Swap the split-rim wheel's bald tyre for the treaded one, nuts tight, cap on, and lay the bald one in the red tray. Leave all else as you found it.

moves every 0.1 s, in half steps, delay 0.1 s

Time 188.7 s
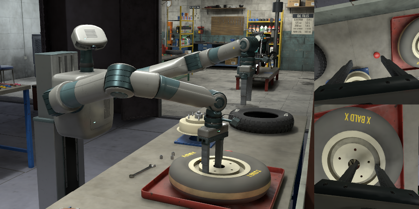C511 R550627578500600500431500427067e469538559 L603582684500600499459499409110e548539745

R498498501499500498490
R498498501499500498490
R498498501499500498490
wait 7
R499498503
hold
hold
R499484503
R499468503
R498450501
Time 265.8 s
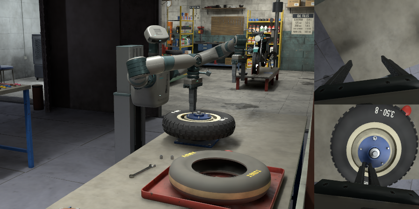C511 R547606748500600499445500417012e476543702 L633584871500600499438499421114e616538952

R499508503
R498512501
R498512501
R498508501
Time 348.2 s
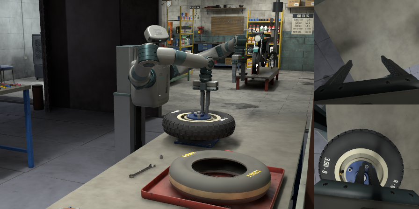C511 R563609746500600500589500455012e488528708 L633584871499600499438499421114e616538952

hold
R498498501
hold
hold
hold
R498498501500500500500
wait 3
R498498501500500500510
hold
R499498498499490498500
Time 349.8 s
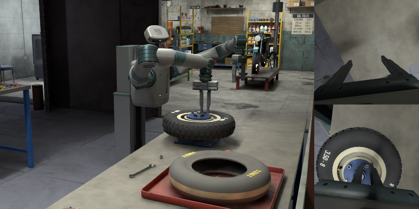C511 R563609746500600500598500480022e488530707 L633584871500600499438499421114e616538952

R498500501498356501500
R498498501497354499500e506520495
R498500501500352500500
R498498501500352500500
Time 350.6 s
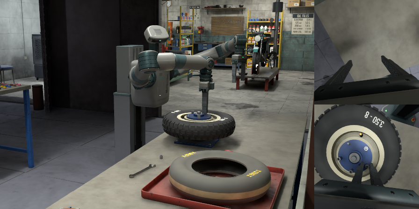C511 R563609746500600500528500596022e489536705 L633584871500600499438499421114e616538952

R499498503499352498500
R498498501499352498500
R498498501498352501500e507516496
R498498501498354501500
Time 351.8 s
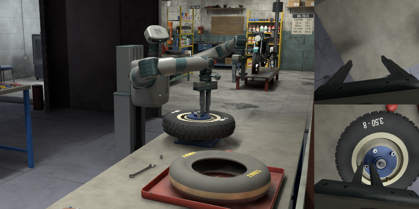C511 R563609746500600500420500440022e490544703 L633584871500600499438499421114e616538952

R498498501500352500500
R498498501500360500500
R498498501498396501500
R498498501498438501478e507502501
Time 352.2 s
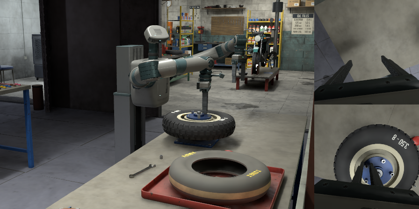C511 R563609746500600500485500401022e490547702 L633584871500600499438499421114e616538952

hold
R499498503500496500500
R497498499500542500500
R498498501500588500500
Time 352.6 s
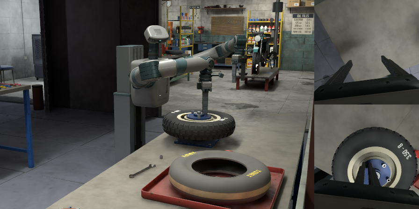C511 R563609746500600500503500400012e490547702 L633584871500600499438499421114e616538952

R498498501500624500500e501490502
R498498501500642500500
R498498501500648500500e500480504
R498498501500650500500
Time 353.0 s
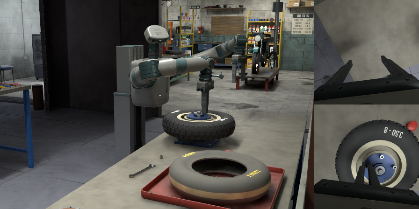C511 R563609746500600500451500413012e490546703 L633584871500600499438499421114e616538952

R498498501499650498500
R498498501499650498500e497482504
R500498500499650498500
R500498500499650498500
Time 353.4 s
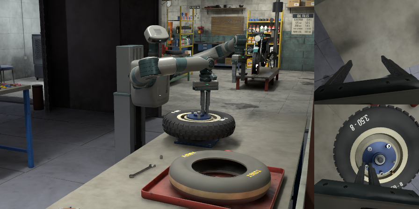C511 R563610746500600500401500486012e490543703 L633584871499600499438499421114e616538952

R500498500499650498500e500484504
R500498500501652497500
R500498500499652498500e497482504
R500498500499650498500
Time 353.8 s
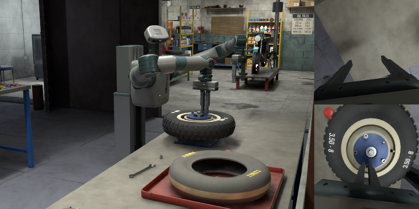C511 R563610746500600500422500563012e489541704 L633584871500600499438499421114e616538952

R500498500499650498500e498478505
R500498500499650498500
R500498500499650498500
R500498500499648498500e501482506
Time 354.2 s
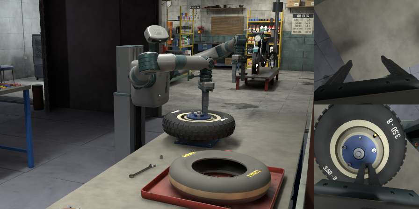C511 R563610746500600500493500600012e489538705 L633584871500600499438499421114e616538952

R500498500499630498500
R500498500499610498500
R500498500499588498500
R500498500499570498500
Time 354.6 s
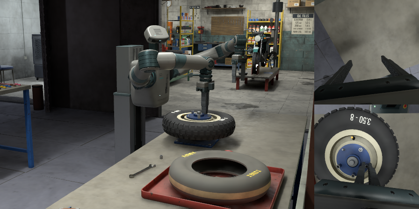C511 R563610746500600500559500581012e489535705 L633584871500600499438499421114e616538952

R500498500499546498500e502490504
hold
hold
hold
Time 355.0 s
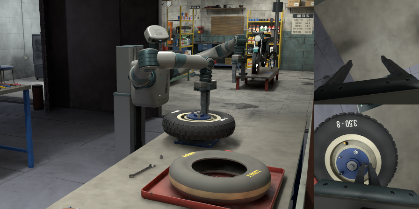C511 R563610746500600500576500565012e489534706 L633584871500600499438499421114e616538952

hold
R500498500500502500500
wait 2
R500498500500500500510
hold
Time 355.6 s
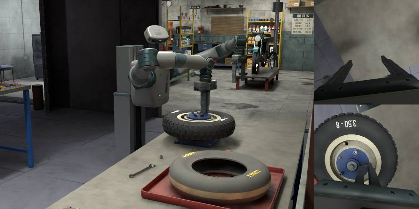C511 R563610746500600500577500564012e489534706 L633584871500600499438499421114e616538952

hold
hold
R496494502
R496476502
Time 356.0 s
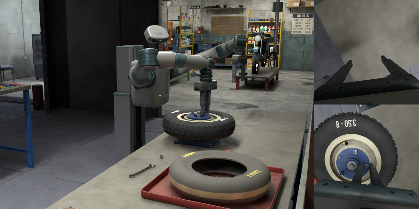C511 R564610746500600500577500564022e489534706 L633584871499600499438499421114e616538952

R494456496
R477448472500494500500
R455452442500488500500
R433468413500476500500
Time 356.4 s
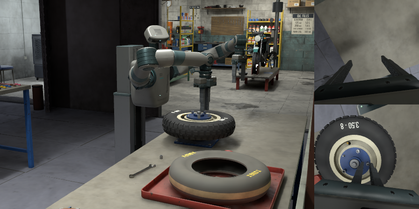C511 R563605745500600500577500564022e487533706 L633584871499600499438499421114e616538952

R422484394500468500500e397548478
R415494386500462500500e392556481
R414498384500460500504e396562485
R414498384498458501500e403562491
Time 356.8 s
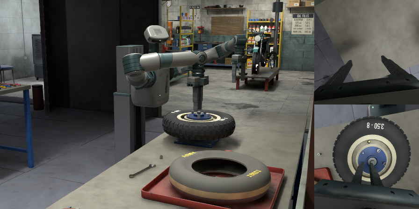C511 R552601730501600500566499575022e471539703 L633584871499600499438499421114e616538952

R414500384498458501500e408562495
R414498384498458501500
R413498385498458501500
R413498385498458501500
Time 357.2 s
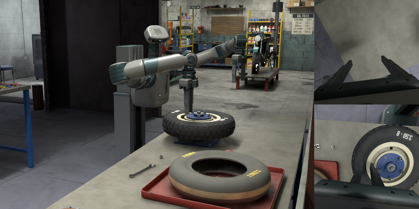C511 R537601709501600501545499589026e455550702 L633584871499600499438499421114e616538952

R413500385498458501500
R414498384498458501500
R413500382496458502500
R414506384496458502500
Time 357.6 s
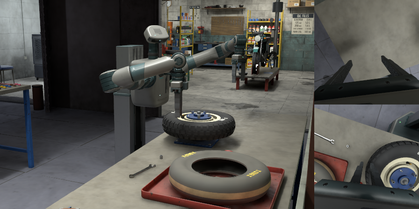C511 R525601693501600501526499596026e444559703 L633584871500600499438499421114e616538952

R415516386496460502500
R422540396498460501500
R430564406498458501500
R448594428498458501500
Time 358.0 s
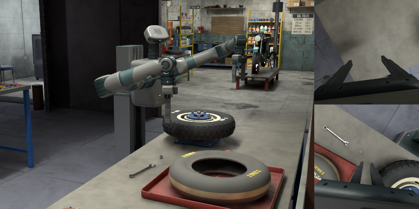C511 R511605673501600501501499600026e437565704 L633584870500600499438499421114e616538952

R462616447496458502500
R478626471496458500500
R489624488497460499500
R495604498497464499500
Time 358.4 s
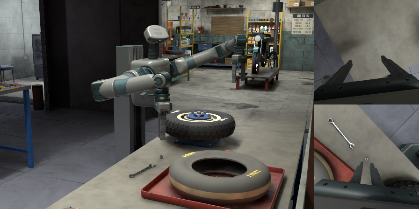C511 R505623665500600500478500598026e433571706 L633584870500600499438499421114e616538952

R498580501497472499500
R499548503
R499524503500492500500
hold
